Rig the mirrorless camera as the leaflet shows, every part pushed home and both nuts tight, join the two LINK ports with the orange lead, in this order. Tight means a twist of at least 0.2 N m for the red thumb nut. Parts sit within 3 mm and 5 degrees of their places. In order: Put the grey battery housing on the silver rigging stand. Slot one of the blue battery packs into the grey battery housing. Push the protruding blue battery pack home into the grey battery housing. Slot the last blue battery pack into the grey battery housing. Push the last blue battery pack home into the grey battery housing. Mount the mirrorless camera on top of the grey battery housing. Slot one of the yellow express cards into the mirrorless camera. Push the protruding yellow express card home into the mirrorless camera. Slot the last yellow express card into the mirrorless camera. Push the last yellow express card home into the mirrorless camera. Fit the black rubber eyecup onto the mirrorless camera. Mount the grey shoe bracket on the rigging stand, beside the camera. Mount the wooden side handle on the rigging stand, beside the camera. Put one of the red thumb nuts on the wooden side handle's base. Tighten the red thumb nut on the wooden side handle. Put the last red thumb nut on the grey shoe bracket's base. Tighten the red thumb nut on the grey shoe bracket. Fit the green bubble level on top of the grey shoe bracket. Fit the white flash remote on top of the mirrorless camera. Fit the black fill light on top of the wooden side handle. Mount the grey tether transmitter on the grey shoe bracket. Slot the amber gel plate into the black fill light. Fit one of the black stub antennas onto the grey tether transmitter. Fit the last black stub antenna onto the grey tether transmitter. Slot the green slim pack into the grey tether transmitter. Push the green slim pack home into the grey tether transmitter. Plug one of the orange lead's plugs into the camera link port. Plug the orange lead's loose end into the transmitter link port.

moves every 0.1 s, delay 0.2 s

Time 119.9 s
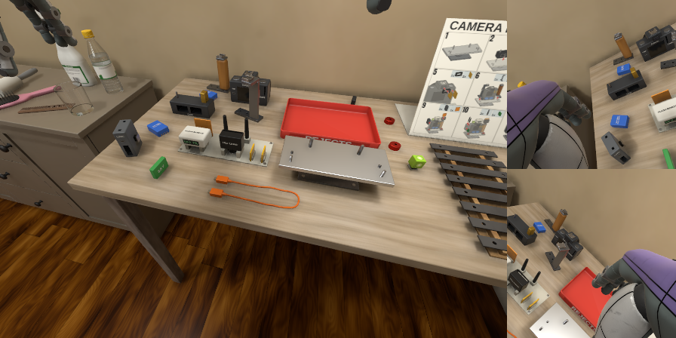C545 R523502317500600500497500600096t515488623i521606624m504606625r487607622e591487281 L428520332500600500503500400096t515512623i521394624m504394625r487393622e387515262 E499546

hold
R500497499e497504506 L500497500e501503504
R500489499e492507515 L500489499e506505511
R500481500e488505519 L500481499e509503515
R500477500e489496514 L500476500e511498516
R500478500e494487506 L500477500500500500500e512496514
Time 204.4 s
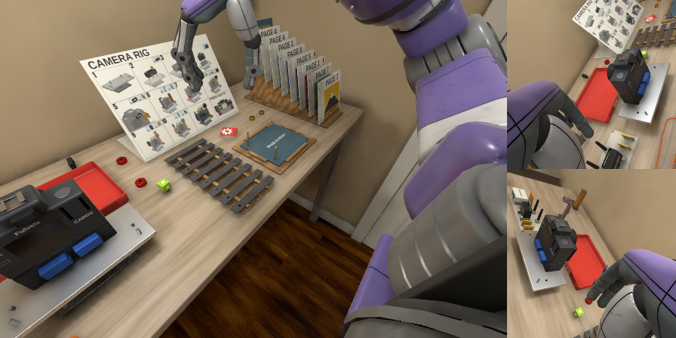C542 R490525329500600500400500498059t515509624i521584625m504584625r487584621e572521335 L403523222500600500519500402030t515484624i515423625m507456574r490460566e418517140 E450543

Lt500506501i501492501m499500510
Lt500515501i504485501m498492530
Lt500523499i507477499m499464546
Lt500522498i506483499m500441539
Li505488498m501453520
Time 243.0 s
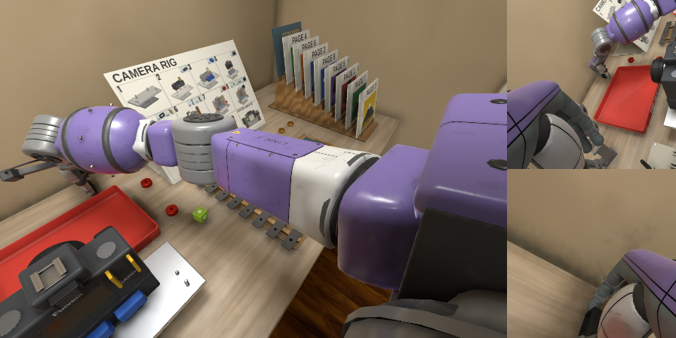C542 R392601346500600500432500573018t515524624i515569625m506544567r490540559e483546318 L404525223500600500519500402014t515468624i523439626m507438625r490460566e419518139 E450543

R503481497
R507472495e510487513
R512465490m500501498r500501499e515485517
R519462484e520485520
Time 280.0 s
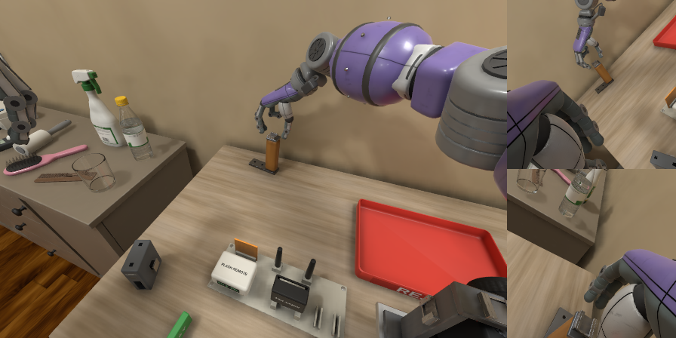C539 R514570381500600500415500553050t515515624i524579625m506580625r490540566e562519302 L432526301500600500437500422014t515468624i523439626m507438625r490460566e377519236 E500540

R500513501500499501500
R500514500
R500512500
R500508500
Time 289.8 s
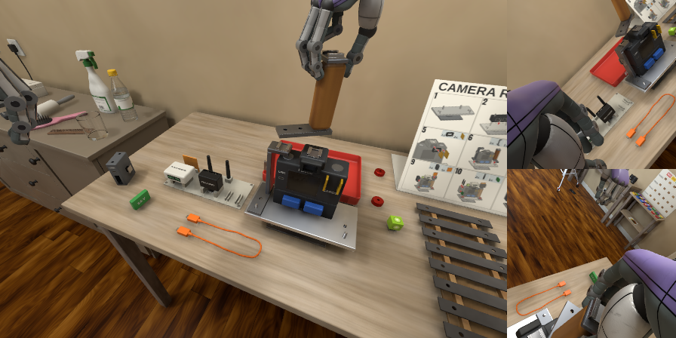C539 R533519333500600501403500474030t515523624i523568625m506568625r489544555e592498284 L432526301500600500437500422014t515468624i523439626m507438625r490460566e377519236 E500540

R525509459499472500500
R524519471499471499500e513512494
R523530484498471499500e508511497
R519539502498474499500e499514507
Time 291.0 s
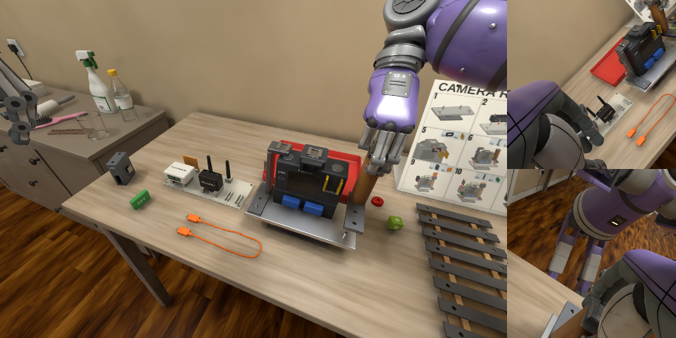C539 R553555326500600499464499407030t515523624i523568625m506568625r489544555e594515289 L432526301500600500437500422014t515468624i523439626m507438625r490460566e377519236 E500540

hold
hold
Rt502528491i499485496m500487496
hold
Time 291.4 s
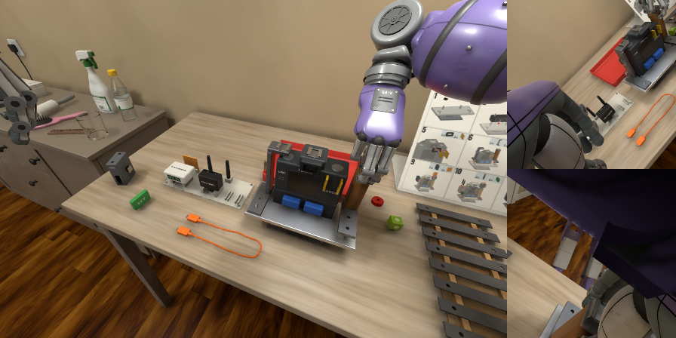C539 R552558326500600500464500407030t515523624i523568625m506568625r489544555e593516289 L432526301500600500437500422014t515468624i523439626m507438625r490460566e377519236 E500540

R500500500500499500500
R501501501500499501500
R501502501
R500503500
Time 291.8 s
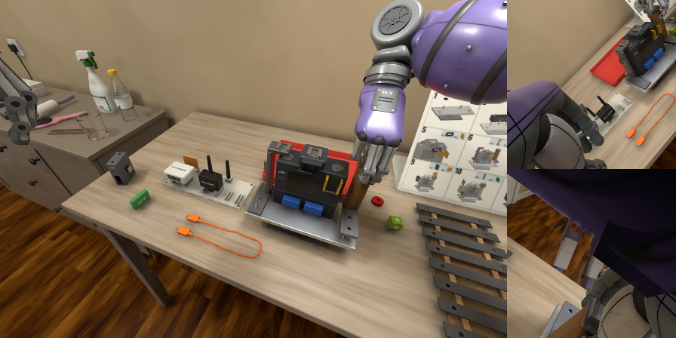C539 R552558327500600500465500406030t514523624i524568625m507569626r489544555e593516289 L432526301500600500437500422014t515468624i523439626m507438625r490460566e377519236 E500540

R500503500
R500503500
R500503500
R500503500
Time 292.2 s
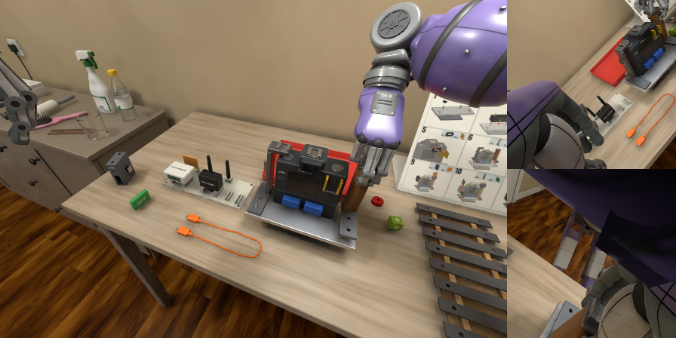C539 R552560327499600500465499406030t514523624i524568625m507569626r489544555e593517289 L432526301500600500437500422014t515468624i523439626m507438625r490460566e377519236 E500540

hold
hold
R500500499
R500498499
R500496500t504528491m499487495
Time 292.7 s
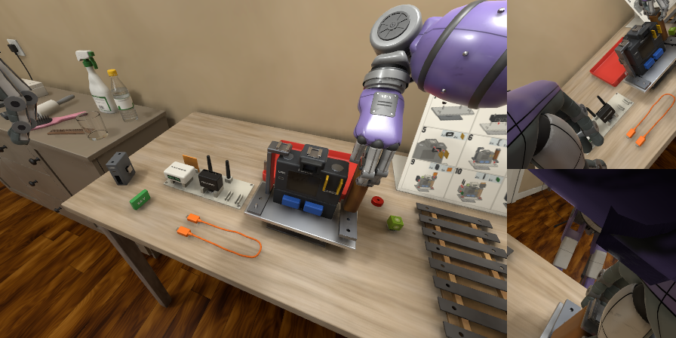C539 R552560327499600499465499406030t514523624i524568625m507568626r489544555e593517290 L432526301500600500437500422014t515468624i523439626m507438625r490460566e377519236 E500540

R499495500
R499496500
hold
hold
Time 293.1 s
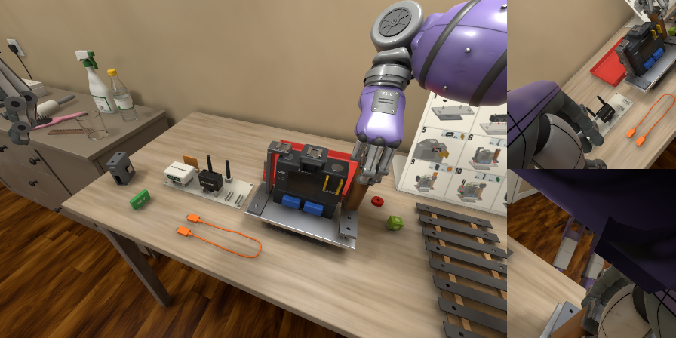C539 R552558327499600500465499406030t514523624i524568625m506568626r489544555e593516289 L432526301500600500437500422014t515468624i523439626m507438625r490460566e377519236 E500540

hold
R500500500500501500500
R500500500500502501500
R501501500
R501502500
R500503500
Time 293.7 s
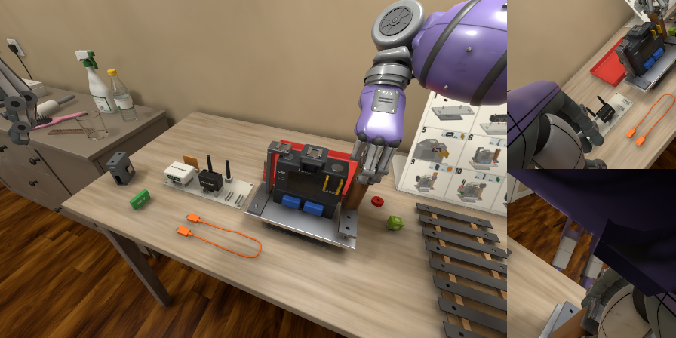C539 R552559327498600500463499407030t514523624i524568625m506568626r489544555e594517289 L432526301500600500437500422014t515468624i523439626m507438625r490460566e377519236 E500540

R499503500
R500503500
R500502500
R500501500
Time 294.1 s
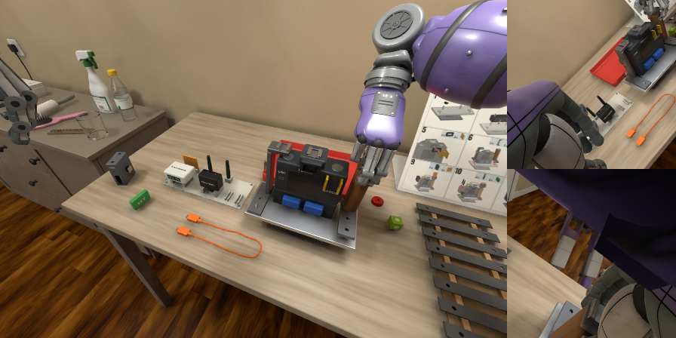C539 R552560327498600500463499407030t514523624i524568625m506568626r489544555e594517289 L432526301500600500437500422014t515468624i523439626m507438625r490460566e377519236 E500540

hold
hold
Rt505528491
hold
R500500500
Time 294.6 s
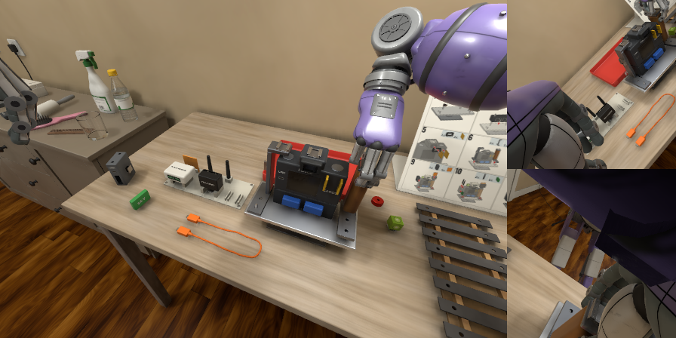C539 R552561327498600500463499407030t514523624i524568625m506568626r489544555e594518289 L432526301500600500437500422014t515468624i523439626m507438625r490460566e377519236 E500540

R500501500
R500502500
R500503500
R500503500
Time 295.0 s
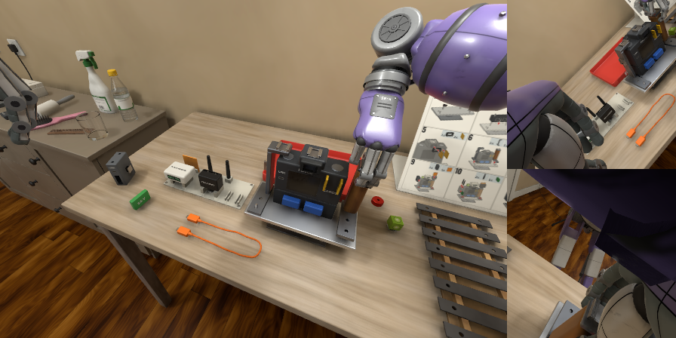C539 R552561327498600500463499407030t516523624i524568625m506568626r489544555e594518289 L432526301500600500437500422014t515468624i523439626m507438625r490460566e377519236 E500540

R500504500
R500504500
R500503500
hold
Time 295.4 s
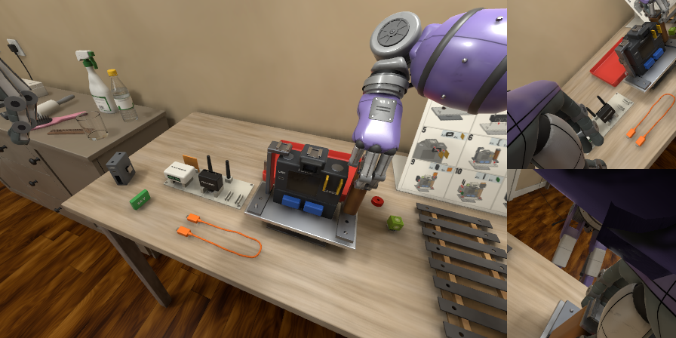C539 R552563327498600500463499407030t516523624i524568625m506568626r489544555e594519289 L432526301500600500437500422014t515468624i523439626m507438625r490460566e377519236 E500540

R500500500
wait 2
R500501500
R500503500t502528491
R500504500
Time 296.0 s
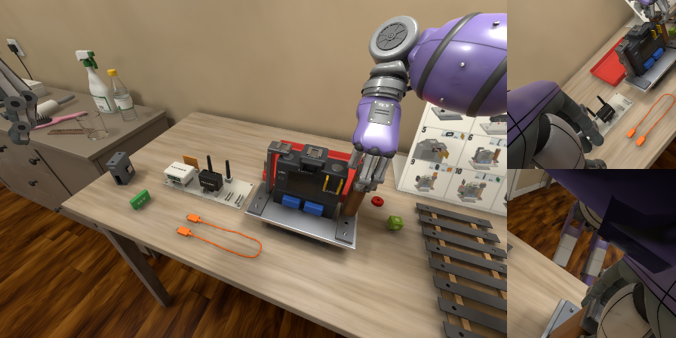C539 R552563327498600500463499407030t516523624i524568625m506568626r489544555e594519289 L432526301500600500437500422014t515468624i523439626m507438625r490460566e377519236 E500540

R500504500
hold
hold
R501502500t502522494i499489497m500491497
R501500499t500507499i500496499m500497499e502496498
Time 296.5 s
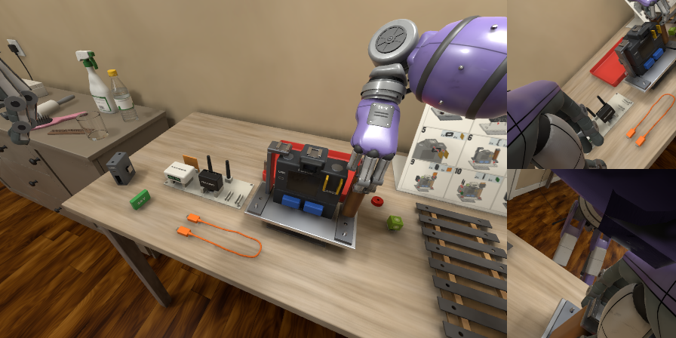C539 R552564327498600500463499407030t515523624i524568625m506568625r489544555e594520289 L432526301500600500437500422014t515468624i523439626m507438625r490460566e377519236 E500540

R501500499t500499500i500501500m500501500
Rt500499500i500501500
Rt500499500i500502500m500502500
Rt500498500i500502500m500502500
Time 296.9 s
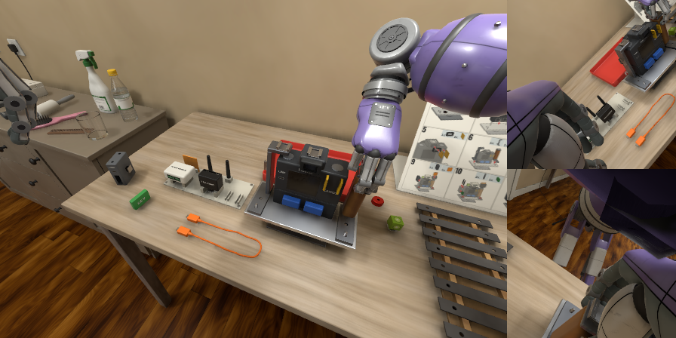C539 R553564326498600500463499407035t515521625i524570625m506570626r489544555e595518289 L432526301500600500437500422014t515468624i523439626m507438625r490460566e377519236 E500540

Rt500495500i500505500m500506500r500499502
Rt500497500r500498505
Rm500503500r501497506
Rt500501500r501498507
R500498500
